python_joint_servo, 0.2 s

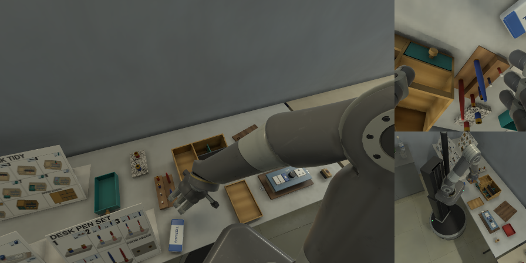R joints -24 23 49 143 -59 16 -55, 164 371 143, -1 25 -97, -99 13 5, 118, tips 0 -72 176, 30 69 178, 0 69 178, -30 69 178. Torso joints 775. Base. Head 38 53. Camera -1 202 876, 47 37 -80, 61 -79 0
arm.servo_j([-0.421, 0.400, 0.857, 2.498, -1.032, 0.276, -0.952])
arm.gripper.move(0.118)
arm.move_thumb(0.000, -0.072, 0.176)
arm.move_index(0.030, 0.069, 0.178)
arm.move_middle(0.000, 0.069, 0.178)
arm.move_ring(-0.030, 0.069, 0.178)
torso.move(0.775)
base.move(0.000, 0.000, 0.000)
head.move(0.662, 0.926)

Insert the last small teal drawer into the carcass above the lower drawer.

arm.servo_j([-0.360, 0.395, 0.926, 2.490, -0.975, 0.312, -1.022])
arm.gripper.move(0.119)
head.move(0.664, 0.926)
